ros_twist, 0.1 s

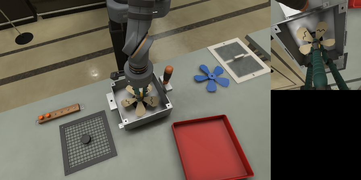R 484 -19 82, 0 0 -100, 78 62 0, 28. Base. Camera 807 -64 687, -50 4 -86, 15 99 -4

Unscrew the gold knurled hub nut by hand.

twist: {linear: {x: 0.000, y: 0.000, z: 0.000}, angular: {x: 0.00, y: 0.00, z: -2.10}}
gripper: {position: 0.038}
cmd_vel: {linear: {x: 0.000, y: 0.000}, angular: {z: 0.00}}
